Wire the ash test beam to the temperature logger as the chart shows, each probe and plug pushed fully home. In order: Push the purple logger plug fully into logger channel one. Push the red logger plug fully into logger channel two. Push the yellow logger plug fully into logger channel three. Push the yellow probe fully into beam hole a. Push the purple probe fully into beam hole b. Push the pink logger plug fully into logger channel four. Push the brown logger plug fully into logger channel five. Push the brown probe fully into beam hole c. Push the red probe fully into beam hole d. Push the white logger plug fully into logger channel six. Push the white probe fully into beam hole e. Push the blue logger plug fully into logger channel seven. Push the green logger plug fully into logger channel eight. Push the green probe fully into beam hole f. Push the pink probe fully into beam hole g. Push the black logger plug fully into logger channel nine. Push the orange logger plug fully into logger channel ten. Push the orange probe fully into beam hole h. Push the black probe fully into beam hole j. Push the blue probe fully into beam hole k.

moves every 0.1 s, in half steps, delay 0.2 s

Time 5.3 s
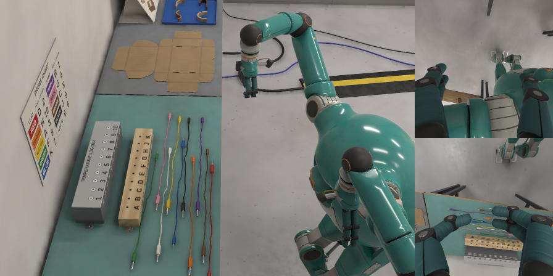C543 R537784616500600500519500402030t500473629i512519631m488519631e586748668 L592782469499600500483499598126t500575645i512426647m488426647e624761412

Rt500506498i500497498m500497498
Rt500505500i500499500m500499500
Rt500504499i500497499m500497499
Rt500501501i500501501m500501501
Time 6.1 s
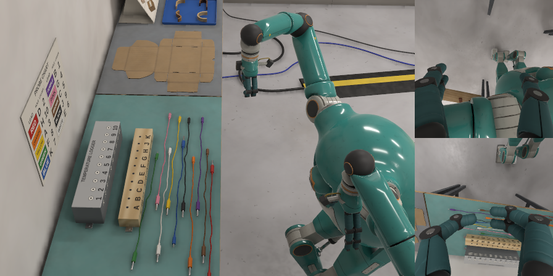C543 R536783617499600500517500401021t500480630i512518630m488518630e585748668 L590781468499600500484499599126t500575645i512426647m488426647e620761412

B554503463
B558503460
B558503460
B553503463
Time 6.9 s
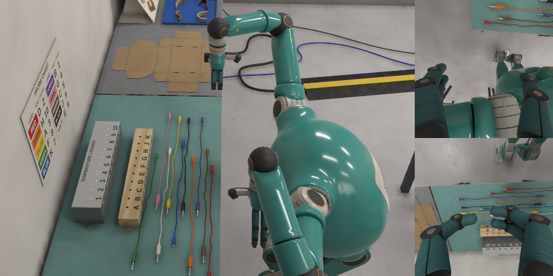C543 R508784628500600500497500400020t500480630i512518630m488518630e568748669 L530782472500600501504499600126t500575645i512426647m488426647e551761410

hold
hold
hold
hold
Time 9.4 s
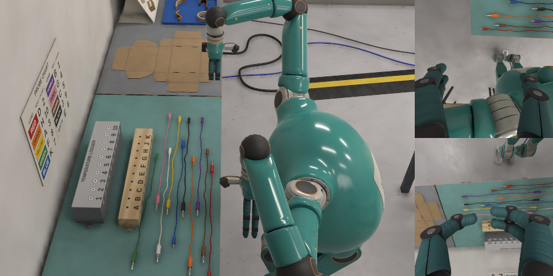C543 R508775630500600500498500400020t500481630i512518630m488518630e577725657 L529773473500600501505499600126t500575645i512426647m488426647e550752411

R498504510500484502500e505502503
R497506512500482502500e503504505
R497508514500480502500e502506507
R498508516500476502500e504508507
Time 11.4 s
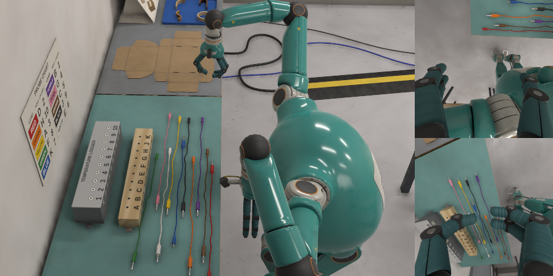C543 R504792651494600497599506484020t500481630i512518630m488518630e581737668 L529773473500600501505499600126t500575645i512426647m488426647e550752411

R495532519503436503500
R495534519503434503500
R496534516503432503500
R496534516503432503500
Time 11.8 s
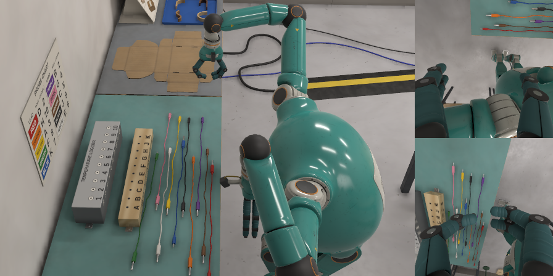C543 R503799655493600496594508532020t500481630i512518630m488518630e580741671 L529773473500600501505499600126t500575645i512426647m488426647e550752411

R497536514504432501500e492522515
R495536513506432501500e492524515
R495536511505430503500e493522513
R496536509503430503500e493520511
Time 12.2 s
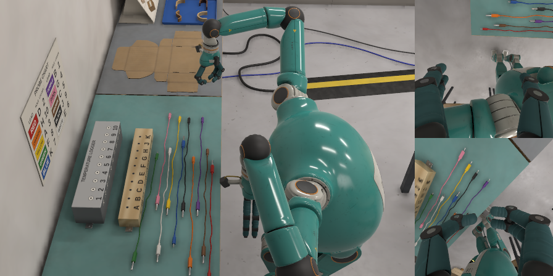C543 R502806659494600496566507575020t500481630i512518630m488518630e579745674 L529773473500600501505499600126t500575645i512426647m488426647e550752411

R496534507504432501500e492516508
R497534505504432501500e490516508
R495532505504432501500e492516508
R495532503504434501500e490516508
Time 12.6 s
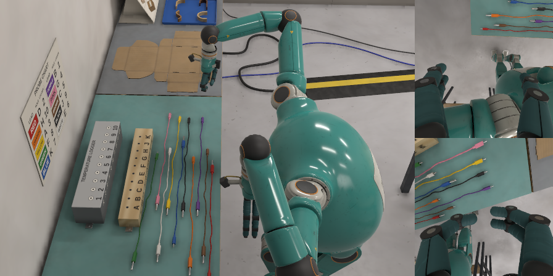C543 R501814660495600496520505598020t500481630i512518630m488518630e577749676 L529773473500600501505499600126t500575645i512426647m488426647e550752411

R497534503502436500500e490514506
R498532501502436500500e490512506
R496530501504438501500e490512506
R496528501504440501500e490512506
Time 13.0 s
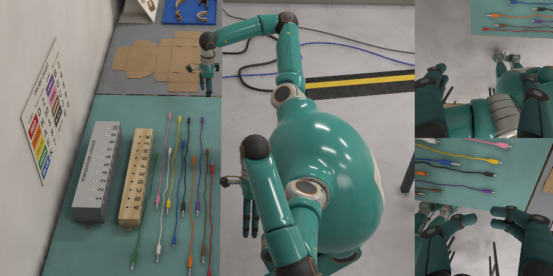C543 R500821661497600496471503596020t500481630i512518630m488518630e575752677 L529773473500600501505499600126t500575645i512426647m488426647e550752411

R498526500502442500500e491512504
R499526498502444500500e491510504
R498526500502446500500e491510504
R496522499502450500500e491508504
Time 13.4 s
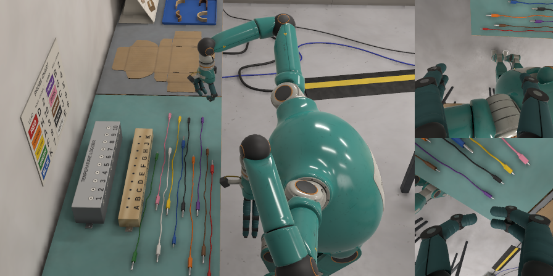C543 R499827661498600497433501574020t500481630i512518630m488518630e573755678 L529773473500600501505499600126t500575645i512426647m488426647e550752411

R499520498502454500500e489508502 Le492504500
R499518498502456500500e491508502
R499518498502460499500
R498516500502464500500 L500498500
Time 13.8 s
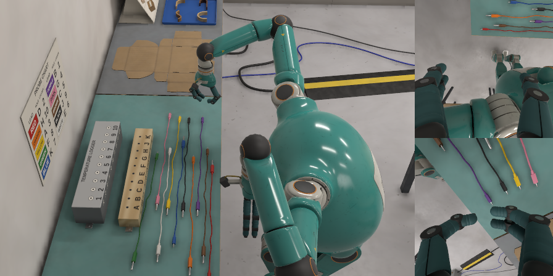C543 R499832661499600498411500546020t500481630i512518630m488518630e571757679 L529773473500600501505499600126t500575645i512426647m488426647e549752411

R498514500502466500500
R499512498502470499500
R499510498500474498500
R500508500500478500500
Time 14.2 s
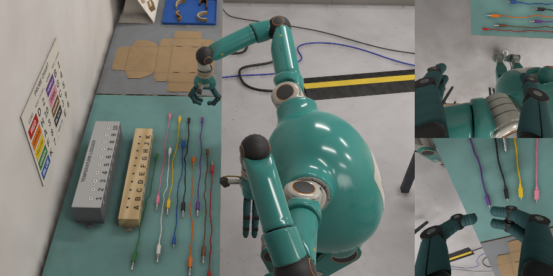C543 R498835660500600500402500521020t500481630i512518630m488518630e569758679 L529773473500600501505499600126t500575645i512426647m488426647e549752411

R500508500500482500500
R500506498500488500500
R500504498500492500500
R500502500500494500500
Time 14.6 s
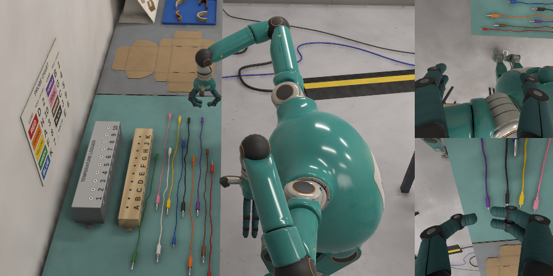C543 R498837660500600500400500508020t500481630i512518630m488518630e568758679 L529773473500600501505499600126t500575645i512426647m488426647e549752411

hold
hold
R496522499500498500500
R494548501
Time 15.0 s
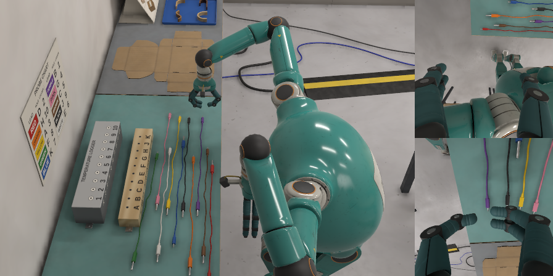C543 R498837660500600500400500505020t500481630i512518630m488518630e568758679 L529773473500600501505499600126t500575645i512426647m488426647e549752411

R491568502502496500500
R489576503502496500500
R492570500500496500500
R496558501
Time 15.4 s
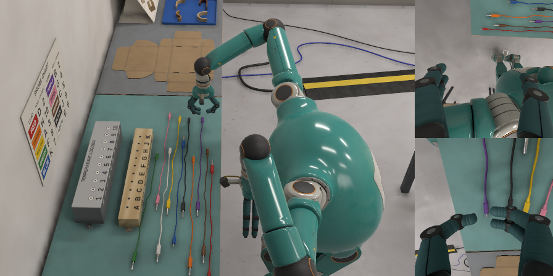C543 R496850660500600500400500502020t500481630i512518630m488518630e562762680 L529773473500600501505499600126t500575645i512426647m488426647e549752411

R500542500
R502526500
R500512500
hold
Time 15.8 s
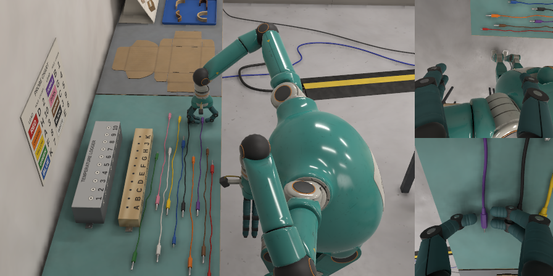C543 R496860660500600500400500501020t500481630i512518630m488518630e559766680 L529773473500600501505499600126t500575645i512426647m488426647e549752411

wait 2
Ri500501501m500501501
hold
Rt500499500
hold
Rt500504501i500497501m500497501
Rt500505500i500496500m500496500
Ri500495500m500495500
Rt500504500i500495500m500495500
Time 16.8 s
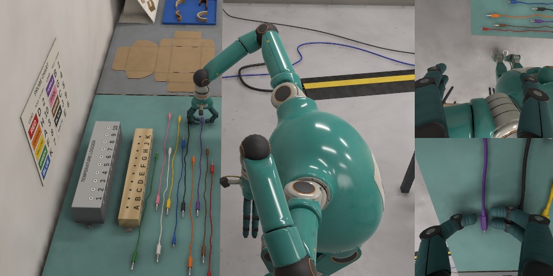C543 R496860660500600500400500501018t500482629i512517630m488517630e558766680 L529773473500600501505499600126t500575645i512426647m488426647e549752411

Ri500495500m500495500
Rt500503501i500496501m500496501
Rt500498500i500496500m500501500
Rt500499500i500500501m500500501
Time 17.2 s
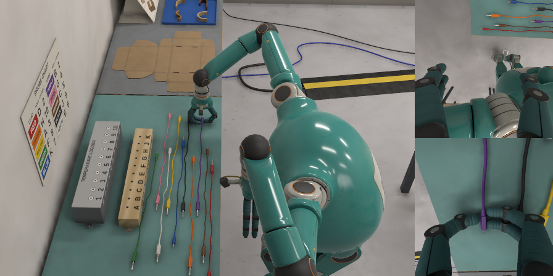C543 R496860660500600500400500501008t500486629i512511630m488512630e558766680 L529773473500600501505499600126t500575645i512426647m488426647e549752411

Rt500502498i500498499m500498499
Ri500499499m500497499
hold
R502502500t500503499
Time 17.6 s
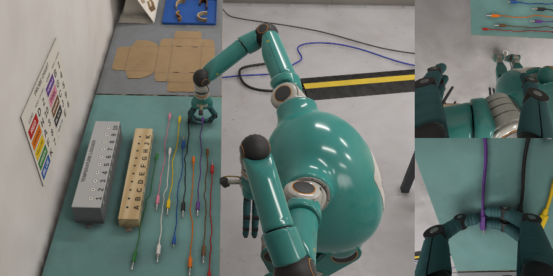C543 R496860660500600500400500501007t500486629i512509630m488511630e558766680 L529773473500600501505499600126t500575645i512426647m488426647e549752411

hold
hold
Ri500498500
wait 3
R502496500
R502486500
R500464500
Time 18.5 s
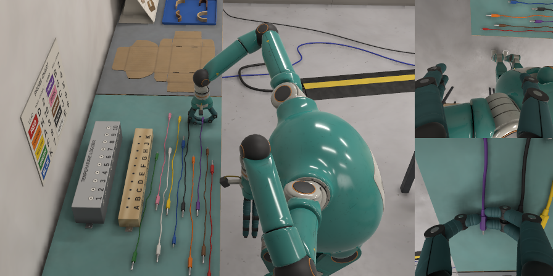C543 R496860660500600500400500501006t500487629i512510630m488511630e559765680 L529773473500600501505499600126t500575645i512426647m488426647e549752411

R498444500t500503499i500498499m500497499
R498420500i500498499
R500402500t500504499i500497499m500496499
R500394500t500504498i500497498
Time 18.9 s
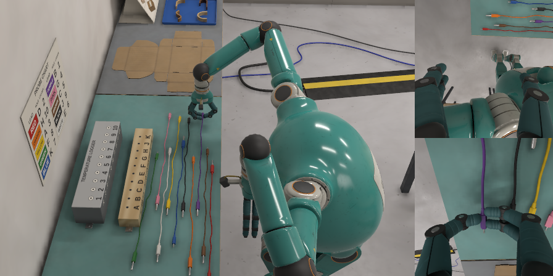C543 R496848660500600500400500501004t500488629i512509630m488510630e563762680 L529773473500600501505499600126t500575645i512426647m488426647e549752411

R498400500t500505497i500496498m500495498
R498418500t500506497m500494498
R500440500i500495497m500494497
R500468500t500507496
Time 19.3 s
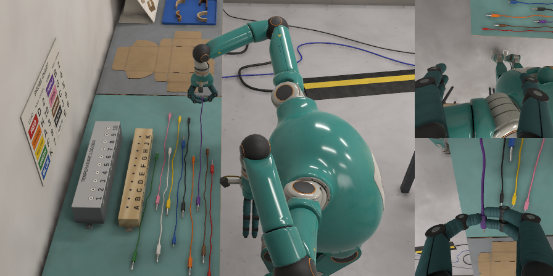C543 R496827660500600500400500501004t500488629i512508630m488510631e568757679 L529773473500600501505499600126t500575645i512426647m488426647e549752411

Ri500494497m500493496
Rt500508495
hold
Rt500509495i500493497m500492496
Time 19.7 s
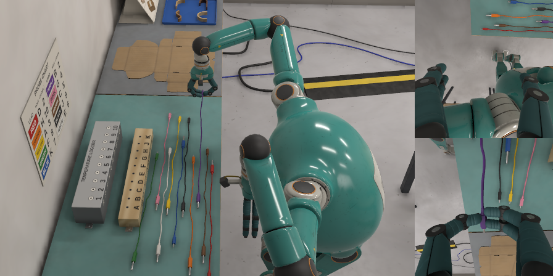C543 R496823660500600500400500501004t500488629i512508630m488509631e568757679 L529773473500600501505499600126t500575645i512426647m488426647e549752411

B497495500
Rt500510494i500492496m500491495 B493488500
R503500505 B489480500
Rt500511492i500492495m500490494 B486474500
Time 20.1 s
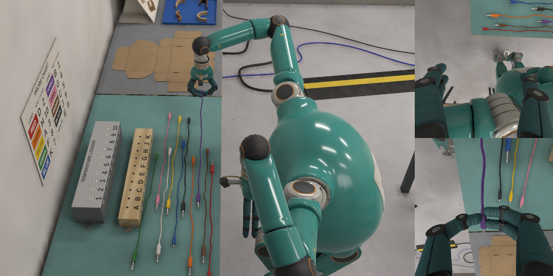C543 R497823662500600500400500501003t500488630i512508631m488509631e569757681 L530773474500600501505499600126t500575645i512426647m488426647e551752413

B485470500
B485471500
Rt500513491i500490494m500489493 B486474500
B489480500
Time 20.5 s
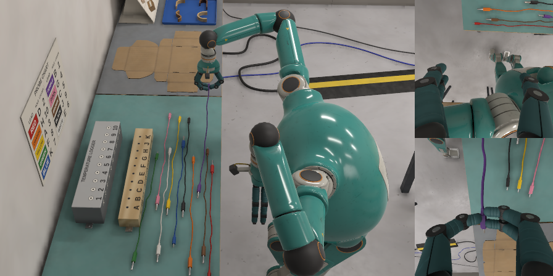C543 R504823674500600500400500501003t500488630i512508631m488509631e576757693 L537773487500600501505499600126t500575645i512426647m488426647e558752425

B494488500
Rt500514490i500489494m500488493
hold
hold
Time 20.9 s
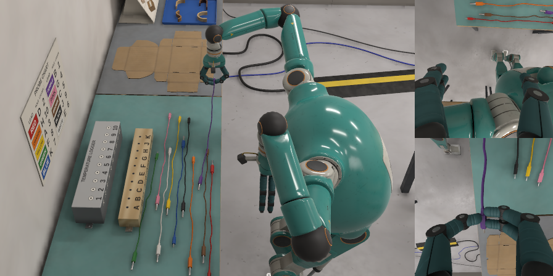C543 R508823681500600500400500501003t500488630i512508631m488509631e580757699 L541772493500600501505499600126t500575645i512426647m488426647e561752431

Rt500515489i500488493m500487492
hold
Rt500516488i500488492m500486491
hold
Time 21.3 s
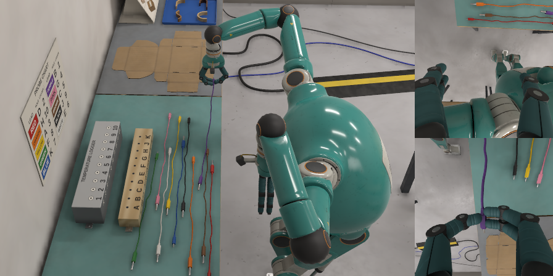C543 R508823680500600500400500501003t500488630i512508631m488509631e580757698 L541773492500600501505499600126t500575645i512426647m488426647e561752430

Rt500517487i500487492
hold
Rt500518486i500486491m500485490
R499496494500498502500
R500486473496494507500
R501472447493488513500t500519485i500485490m500484489
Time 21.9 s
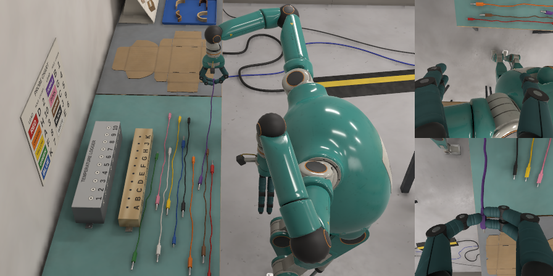C543 R508823680500600500400500501003t500488630i512508631m488509631e580757699 L541773492500600501505499600126t500575645i512426647m488426647e561752430

R498458421489482518500
R499450403487480521500t500520484m500483489
R499446393484478523500
R499442386482476524500
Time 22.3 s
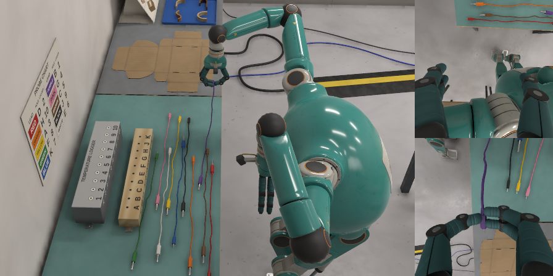C543 R507816666489599494401489491003t500488630i512508631m488509631e583755698 L541773492500600501505499600126t500575645i512426647m488426647e561752430

R499442385480476524500
R499442386478476521500
R497442386477476519500
R495440386475478517500
